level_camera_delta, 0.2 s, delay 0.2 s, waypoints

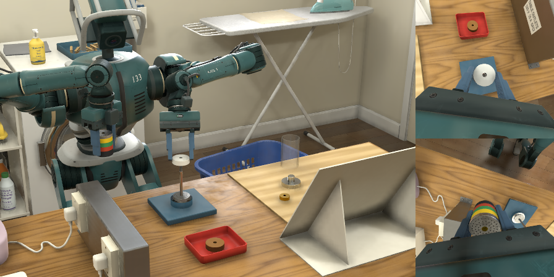R -280 701 1643, -1 100 0, 55 1 83, 47. L -75 737 1669, 4 83 -55, -100 0 -6, 47. Base. Camera 902, 0 38 92, 100 0 0

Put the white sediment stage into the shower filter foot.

R500500500500501500492 L500507500501499501496 B499500500
